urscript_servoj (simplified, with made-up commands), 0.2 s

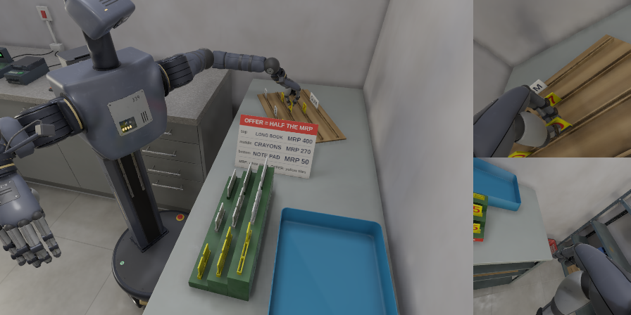R joints 116 94 -80 137 85 -93 52, 369 -359 1155, 0 0 -100, 98 -17 0, 96, tips 15 -12 123, 21 106 124, 4 106 125, -13 107 122, -28 104 102. L joints 114 126 -113 96 57 -55 31, 254 740 926, 1 1 -100, -61 -79 -2, 0, tips 15 -40 124, 23 -54 125, 7 -54 125, -10 -40 63, -21 -39 57. Torso joints 712. Base. Camera 884 -344 1641, -51 55 -66, 74 67 -1
right: servoj([2.0175, 1.6337, -1.4048, 2.3958, 1.4821, -1.6172, 0.9027])
right: rq_move(0)
right: set_thumb([0.015, -0.012, 0.123])
right: set_index([0.021, 0.106, 0.124])
right: set_middle([0.004, 0.106, 0.125])
right: set_ring([-0.013, 0.107, 0.122])
right: set_little([-0.028, 0.104, 0.102])
left: servoj([1.9892, 2.1991, -1.9659, 1.6693, 1.0008, -0.9541, 0.5488])
left: rq_move(255)
left: set_thumb([0.015, -0.040, 0.124])
left: set_index([0.023, -0.054, 0.125])
left: set_middle([0.007, -0.054, 0.125])
left: set_ring([-0.010, -0.040, 0.063])
left: set_little([-0.021, -0.039, 0.057])
set_torso([0.712])
set_base([0.000, 0.000, 0.0000])

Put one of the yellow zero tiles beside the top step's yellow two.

right: servoj([2.0163, 1.6339, -1.4061, 2.3968, 1.4804, -1.6154, 0.9034])
left: servoj([1.9712, 2.1922, -1.8275, 1.7260, 1.0443, -1.0840, 0.5200])
left: set_thumb([0.017, -0.053, 0.119])
left: set_index([0.022, -0.048, 0.123])
left: set_middle([0.006, -0.047, 0.122])
left: set_ring([-0.010, -0.040, 0.061])
left: set_little([-0.021, -0.040, 0.055])
set_base([0.000, 0.000, -0.0003])
